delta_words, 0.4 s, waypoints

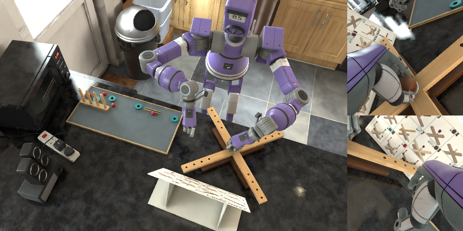R 94 1213 746, 0 100 0, -1 0 -100, 28, tips 16 18 107, 16 76 107, 6 44 74, -10 40 66. L 313 1246 664, 0 100 0, 98 0 20, 27, tips 15 -25 124, 24 -67 125, 6 -67 125, -10 -43 55. Base. Camera 1345, 1 82 57, 100 -1 0

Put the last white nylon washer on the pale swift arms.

R right 0 close 1t500500500i500500500m500500500r500500499 L left 1 cw 36 close 15t501489498i499504499m500505499r500500500 B500500500
